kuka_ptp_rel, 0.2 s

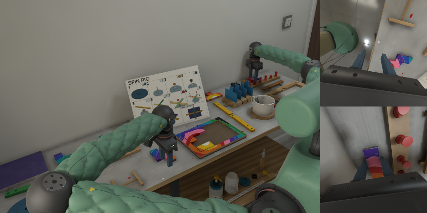R joints 106 61 -119 43 -74 86 -97, 812 -918 22, 0 0 -100, -97 24 0, 38. L joints 120 49 -107 132 -72 82 -24, 549 148 112, 0 0 -100, 98 -21 0, 45. Torso joints 471. Base. Camera -146 741 889, 66 -56 -50, -67 -74 -7

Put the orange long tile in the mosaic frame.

R: PTP_REL {A1 0.80, A2 -0.04, A3 0.08, A4 -0.06, A5 -0.34, A6 0.81, A7 0.01}
R: GRIP(27.8)
L: GRIP(44.0)
